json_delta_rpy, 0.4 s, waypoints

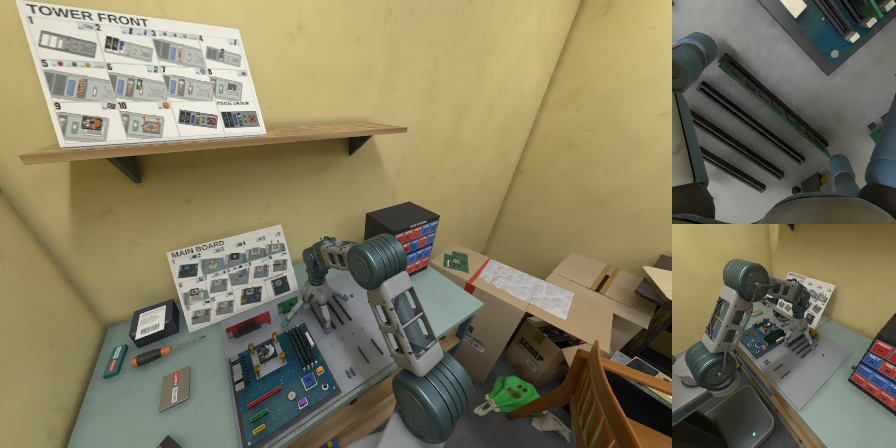R 550 -105 44, 0 4 -100, 100 0 0, 142, tips 0 -81 158, 126 0 136, 0 81 158, -126 0 136. Base. Camera 19 118 739, 76 -44 -48, -50 -87 0

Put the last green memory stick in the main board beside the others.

{"arm": {"grip": 0.79, "thumb": {"thumb_x": 0.0, "thumb_y": 7.9, "thumb_z": -1.6}, "index": {"index_x": -0.4, "index_y": 0.0, "index_z": -0.2}, "middle": {"middle_x": 0.0, "middle_y": -8.6, "middle_z": -1.1}, "ring": {"ring_x": 0.9, "ring_y": 0.0, "ring_z": 0.0}}}
